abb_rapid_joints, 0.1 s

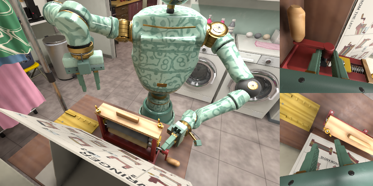R joints 128 47 -108 94 150 -116 62, 489 -272 314, 0 0 -100, -35 94 0, 36. L joints 66 30 -103 93 -48 -46 51, 560 6 78, 77 -63 -4, 4 -2 100, 22. Torso joints 338. Base. Camera 868 -63 619, -77 -8 -64, -11 99 1
T_ROB_R: MoveAbsJ [128.4,47.4,-108.0,94.4,149.7,-115.7,62.3], vmax, fine, tool0;
T_ROB_R: g_MoveTo 35.7;
T_ROB_L: MoveAbsJ [65.5,30.1,-103.2,93.1,-48.3,-46.4,50.5], vmax, fine, tool0;
T_ROB_L: g_MoveTo 21.7;
Set_torso [337.7];
Set_base [0.0,0.0,0.0];

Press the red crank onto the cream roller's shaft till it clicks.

T_ROB_R: MoveAbsJ [128.3,46.6,-108.0,94.0,149.8,-115.4,62.5], vmax, fine, tool0;
T_ROB_L: MoveAbsJ [65.4,30.2,-103.0,93.0,-48.0,-46.9,50.3], vmax, fine, tool0;
T_ROB_L: g_MoveTo 0.0;
Set_base [0.0,-0.1,0.0];
